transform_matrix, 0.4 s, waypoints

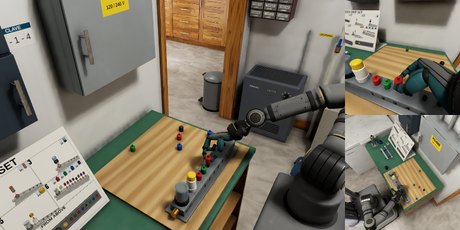R 402 -5 915, 1 66 -75, 100 -6 -3, 8, tips 13 25 104, 13 53 106, 5 38 53. Base. Camera 113 639 1579, 47 -68 -57, -83 -55 -2
matrix: 0.063 0.998 0.012 0.402 0.751 -0.056 0.658 -0.005 0.658 -0.032 -0.753 0.915; gripper: 0.008; thumb: 0.013 0.025 0.104; index: 0.013 0.053 0.106; middle: 0.005 0.038 0.053
base: 0.000 0.000 0.000

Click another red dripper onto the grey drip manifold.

matrix: 0.063 0.998 0.012 0.401 0.750 -0.055 0.659 -0.006 0.658 -0.033 -0.752 0.903; gripper: 0.000; thumb: 0.014 0.036 0.101; index: 0.015 0.041 0.102
